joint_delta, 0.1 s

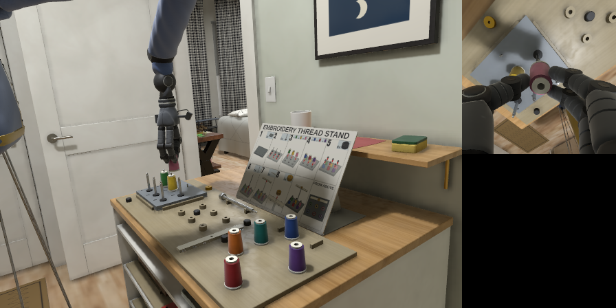R joints 100 16 -114 113 -67 1 -48, 620 29 184, -2 -1 -100, -60 -80 2, 24, tips 0 -24 176, 15 23 178, -15 23 178. Torso joints 826. Camera 344 -1099 422, 40 89 -21, 90 -42 -8

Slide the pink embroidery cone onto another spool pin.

R488497497494506486497485t500512496i500490497m500491497 T501
